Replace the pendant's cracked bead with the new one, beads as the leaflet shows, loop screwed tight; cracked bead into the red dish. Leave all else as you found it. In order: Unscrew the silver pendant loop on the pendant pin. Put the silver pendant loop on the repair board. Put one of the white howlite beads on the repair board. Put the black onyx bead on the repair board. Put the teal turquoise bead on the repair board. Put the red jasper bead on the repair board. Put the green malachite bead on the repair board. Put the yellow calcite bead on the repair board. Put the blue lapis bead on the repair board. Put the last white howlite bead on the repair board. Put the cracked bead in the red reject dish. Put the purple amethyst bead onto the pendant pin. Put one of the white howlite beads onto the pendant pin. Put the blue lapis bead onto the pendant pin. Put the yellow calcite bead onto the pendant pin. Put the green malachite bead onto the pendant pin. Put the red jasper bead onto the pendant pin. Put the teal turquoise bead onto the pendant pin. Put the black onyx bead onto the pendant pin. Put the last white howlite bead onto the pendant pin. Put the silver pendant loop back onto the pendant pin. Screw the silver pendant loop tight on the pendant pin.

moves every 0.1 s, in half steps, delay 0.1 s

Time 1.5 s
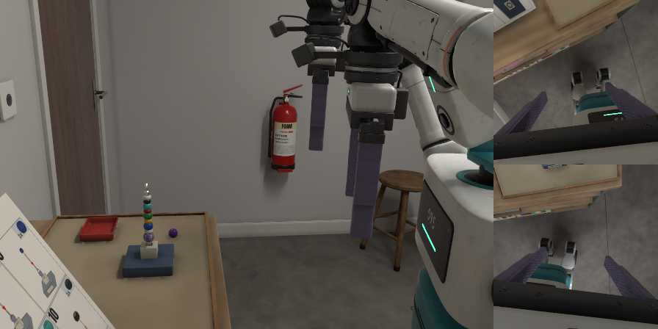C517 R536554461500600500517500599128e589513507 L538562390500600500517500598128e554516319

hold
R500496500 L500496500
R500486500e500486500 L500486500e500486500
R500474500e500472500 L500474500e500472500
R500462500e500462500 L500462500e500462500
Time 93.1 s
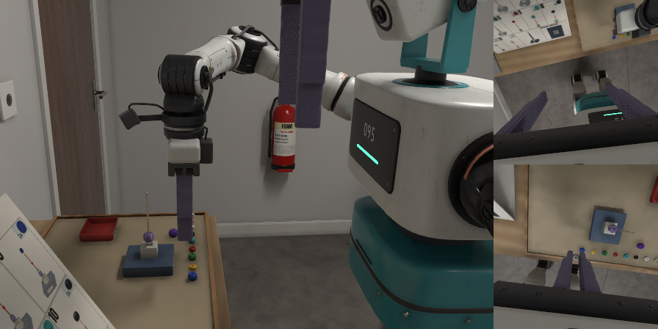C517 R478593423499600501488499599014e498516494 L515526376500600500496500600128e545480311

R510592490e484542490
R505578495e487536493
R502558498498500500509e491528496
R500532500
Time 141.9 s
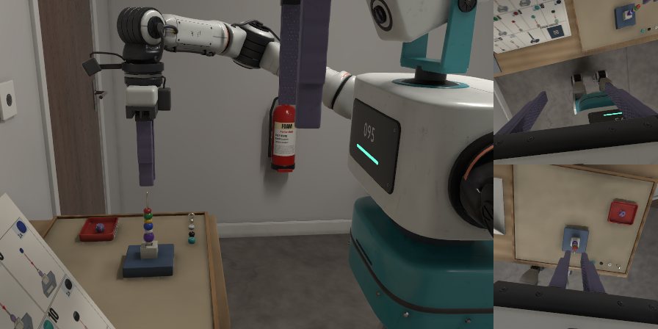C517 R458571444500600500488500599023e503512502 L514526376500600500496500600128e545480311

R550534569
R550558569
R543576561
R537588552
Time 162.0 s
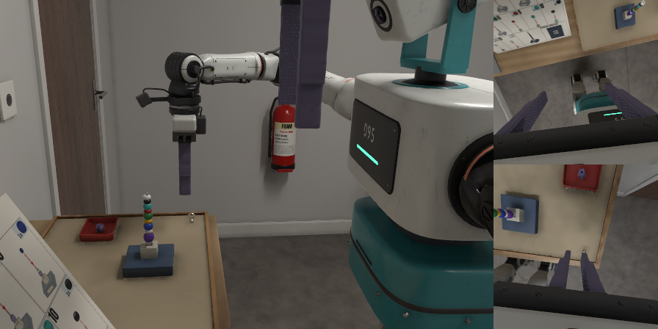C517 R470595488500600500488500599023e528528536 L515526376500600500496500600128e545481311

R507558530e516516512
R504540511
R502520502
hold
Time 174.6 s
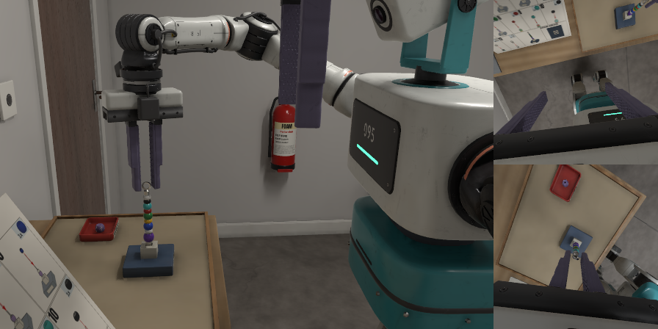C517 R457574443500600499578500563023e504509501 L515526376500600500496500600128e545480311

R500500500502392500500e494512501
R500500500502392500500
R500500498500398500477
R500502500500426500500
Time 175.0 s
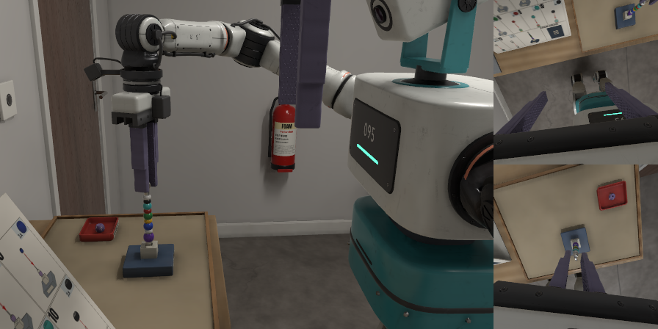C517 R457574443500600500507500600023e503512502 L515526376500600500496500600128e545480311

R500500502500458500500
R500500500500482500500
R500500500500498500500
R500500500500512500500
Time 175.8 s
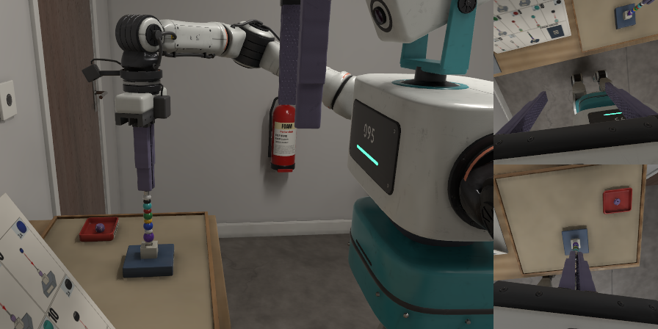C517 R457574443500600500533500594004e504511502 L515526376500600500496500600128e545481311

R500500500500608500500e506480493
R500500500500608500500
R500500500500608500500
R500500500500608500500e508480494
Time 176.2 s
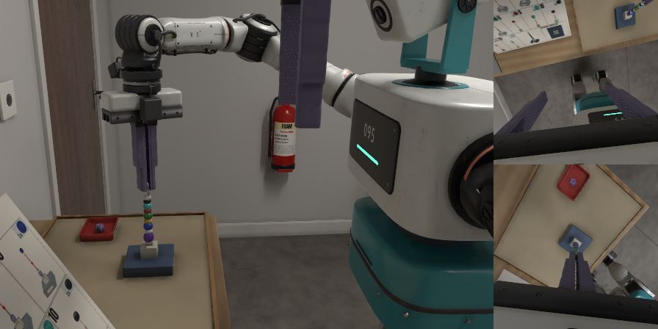C517 R457574443500600500592500539004e505508500 L515526376500600500496500600128e545481311

R500500500500608500500
R500500500500608500500
R500500500500608500500e510478492
R500500500500608500500
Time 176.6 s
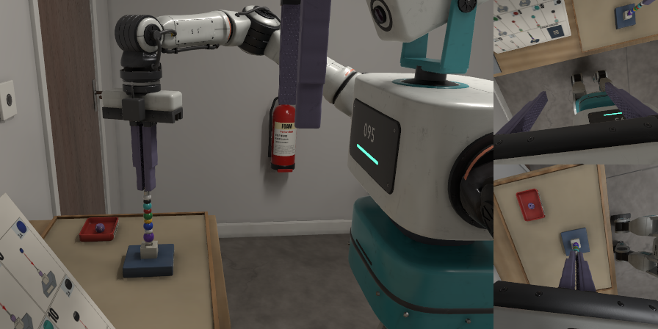C517 R457574443501600500590499457004e507503499 L515526376500600500496500600128e545480311

R500500500500608500500
R500500500500608500500
R500500500500602500519e511476486
R500500500500574500500
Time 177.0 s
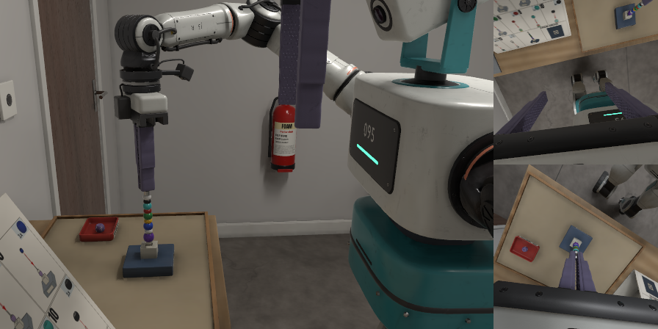C517 R457574443501600500531499405004e509498496 L515526376500600500496500600128e545480311

R500500500502542500500
R500500502502518500500
hold
hold
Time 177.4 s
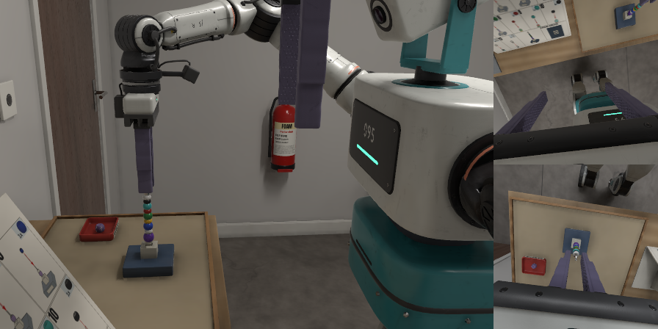C517 R457574443500600500511500401023e509497495 L515526376500600500496500600128e545480311

hold
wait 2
R500500500500488500500
R500500500500470500500
R500500500500438500500
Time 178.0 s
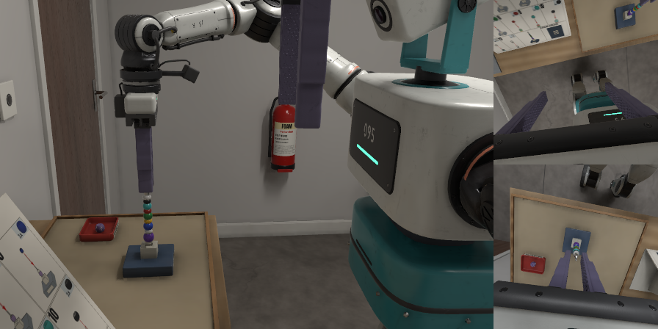C517 R457574443500600500523500403023e509498496 L515526376500600500496500600128e545480311

R500500500500406500500
R500500500500394500500e491520512
R500502500500392500500
R500500500500392500500
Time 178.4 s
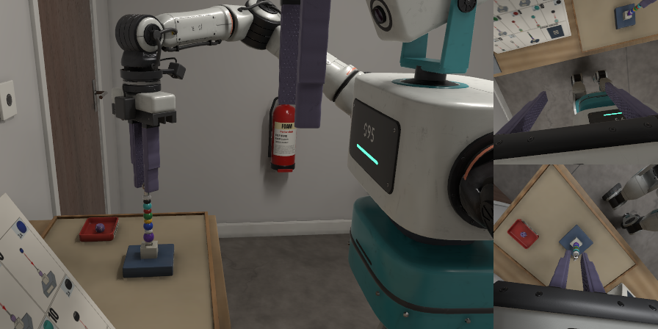C517 R457574443500600500584500446023e507502499 L515526376500600500496500600128e545480311

R500500500500392500500e492518506
R500500500500392498500
R500500500500392500500
R500502500500394500500e492518506
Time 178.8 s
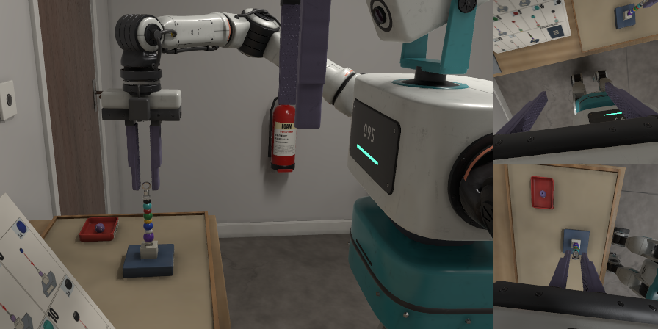C517 R457574443500600500596500526023e505507500 L515526376500600500496500600128e545481311

R500500500500392500500
R500500498500392500500
R500500498500392500500e494512501
R500500500502392500500
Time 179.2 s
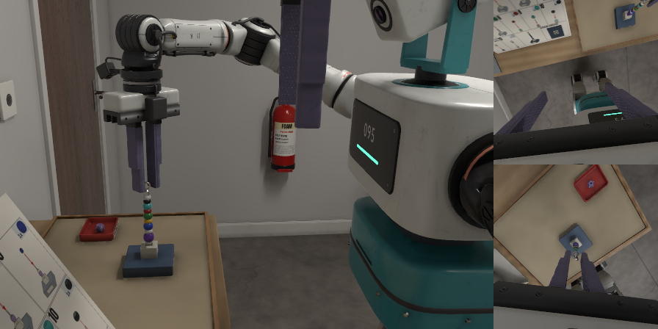C517 R457574443500600499545501589023e504511501 L514526376500600500496500600128e545480311

R500500500502398500477
R500502500500426500500
R500500502500460500500
R500500500500482500500
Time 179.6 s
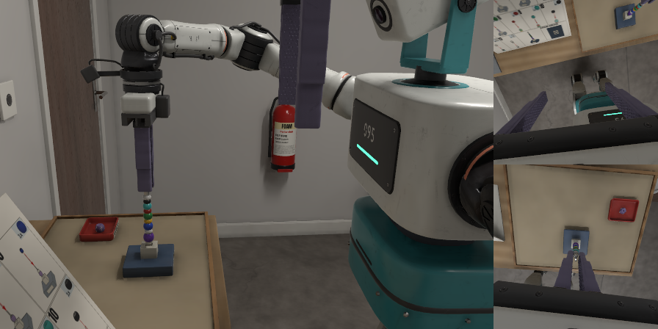C517 R457574443500600500490500600003e503513502 L514526376500600500496500600128e545480311

R500500500500498500500
R500500500500512500500
R500500500500528500500
R500500500500562500500e503486495
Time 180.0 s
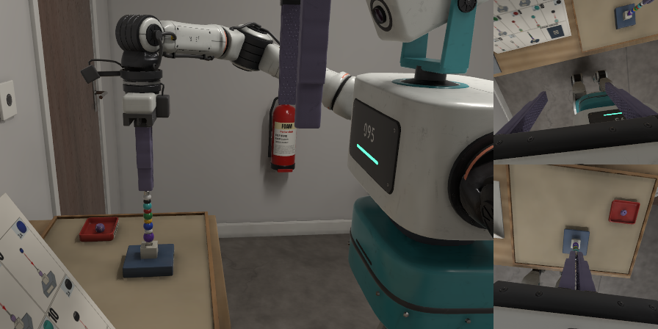C517 R457574443500600500499500600004e503513502 L515526376500600500496500600128e545480311

R500500500500594500500
R500500500500606500500
R500500500500606500500e507482495
R500500500500608500500
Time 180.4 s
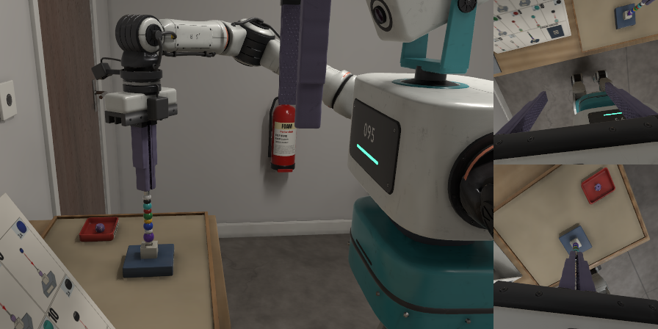C517 R457574443500600500569500573004e504509501 L515526376500600500496500600128e545480311

R500500500500608500500
R500500500500608500500e508480494
R500500500498608500500
R500500500500608500500
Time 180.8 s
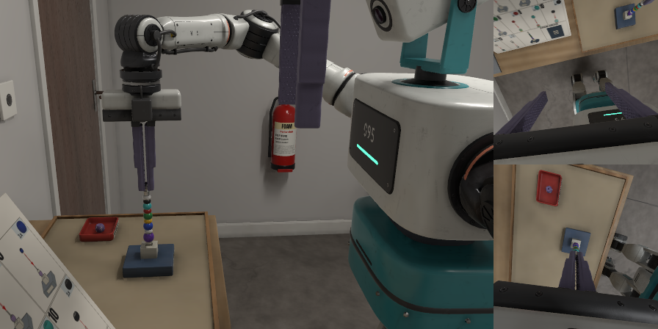C517 R457574443500600500600500498004e506505500 L515526376500600500496500600128e545480311

R500500500500608500500e510478492
R500500500500608502500
R500500500500608502500
R498500500500608500500e511478488
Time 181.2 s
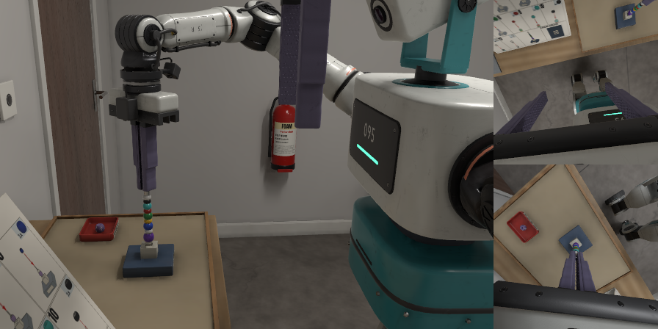C517 R457574443500600500565500424004e507501498 L515526376500600500496500600128e545480311

R498500500500602500519
R498500500500574502500
R500500500500542502500
R500500500500518500500
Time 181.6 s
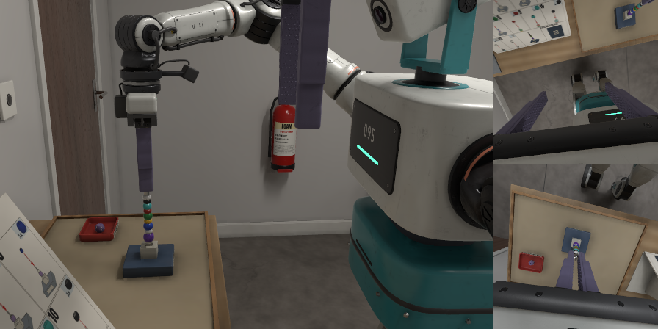C517 R457574443500600499514499401023e509498496 L515526376500600500496500600128e545481311

R500500500502502500500
R500500500502488500500
R500500500500470500500
R500500500500438500500
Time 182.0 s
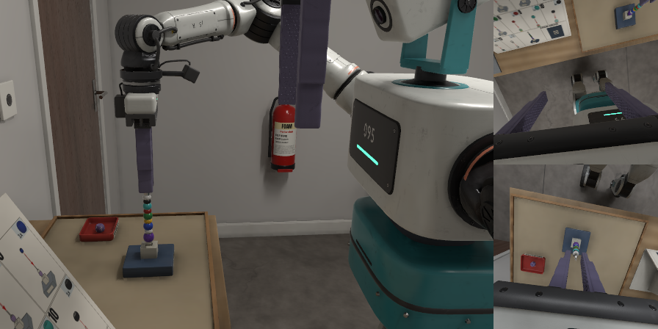C517 R457574443500600500523500403023e509498496 L515526376500600500496500600128e545481311

R500500500500408500500e493516511
R500500500500394500500
R500500500500392500500
R500500502500392500500e492518508
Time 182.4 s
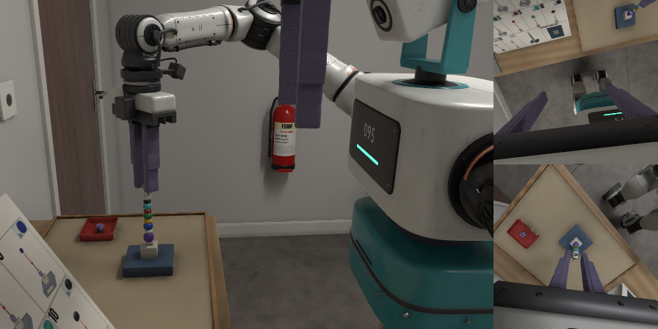C517 R457574443500600500584500445023e507503499 L515526376500600500496500600128e545481311

R500502500500392500500
R500502498500392500500
R500500500500392500500
R500500502500392500500e493514503
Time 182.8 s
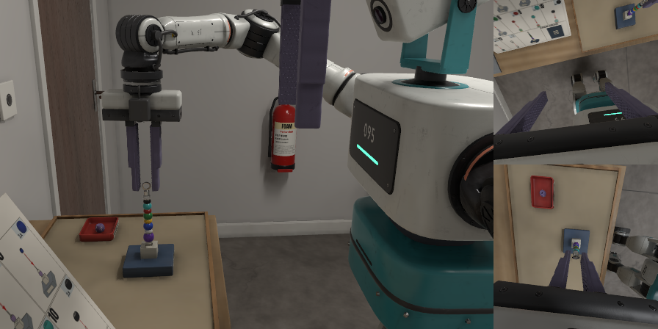C517 R457574443500600500597500526023e505507501 L515526376500600500496500600128e545481311

R500500500500392500500
R500500498502392500500
R500500500502392500500
R500500500500392500500e493514503
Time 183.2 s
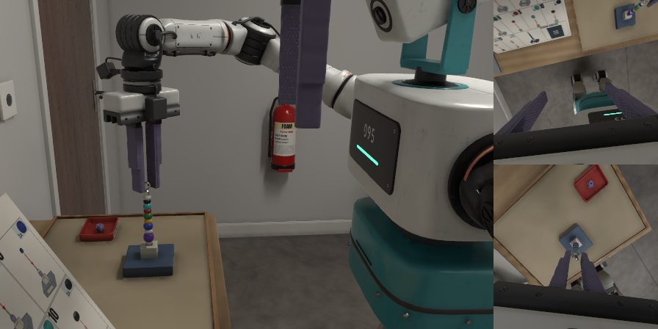C517 R457574443500600500545500589023e503511501 L515526376500600500496500600128e545481311

R500500500500398498477
R500500500500426500500
R500500500500458500500
hold
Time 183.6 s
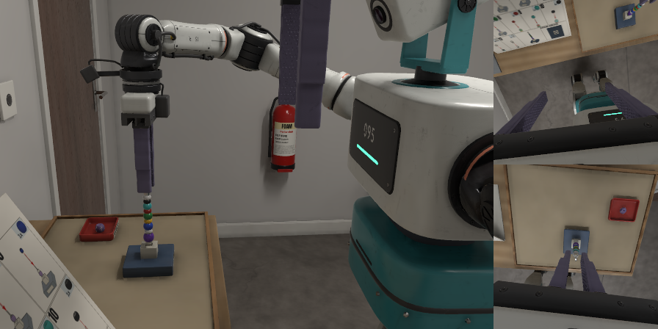C517 R457574443500600500490500599013e503514502 L514526376500600500496500600128e545480311

R500500500500496500500
hold
hold
hold
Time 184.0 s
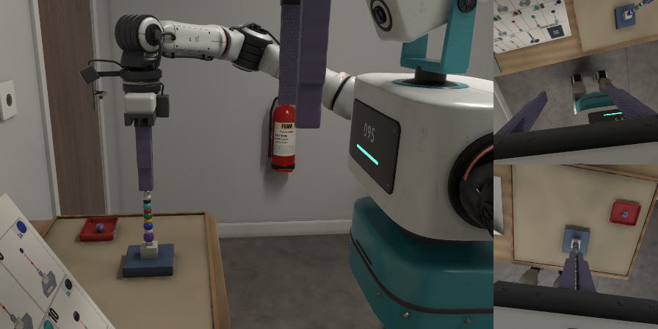C517 R457574443500600500488500599004e503514502 L515526376500600500496500600128e545480311

hold
R500500500500512500500
R500500500500530500500
R500500500500562500500e505486497
R500500500500592500500
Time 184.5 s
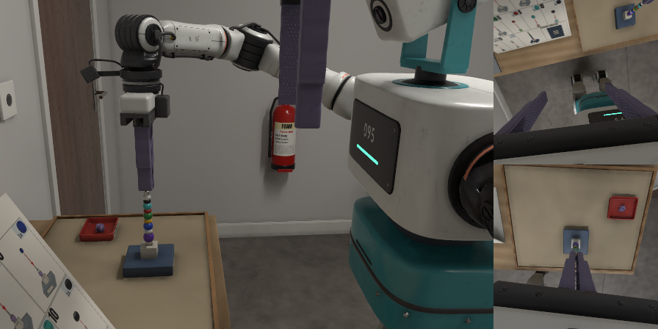C517 R457574443500600500514500599004e503512502 L515526376500600500496500600128e545481311

R500500500500606500500
R500500500500608500500e507482495
R500500500500608500500
R500500500500608500500
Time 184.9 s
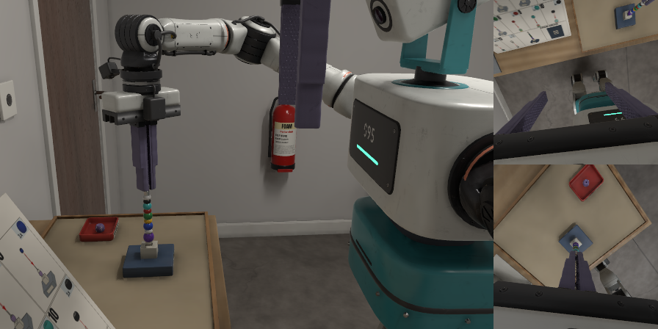C517 R457574443500600500582500557004e504509501 L515526376500600500496500600128e545481311

R500500500500608500500e508480494
R500500500500608500500
R500500500500608500500
R500500500500608500500
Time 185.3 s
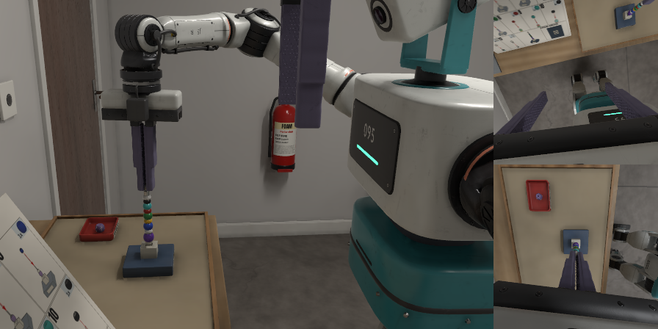C517 R457574443500600500599500487004e506505500 L515526376500600500496500600128e545481311

R500500500500608500500e510476490
R500500500500608500500
R500500500500608500500
R500500500500602500519
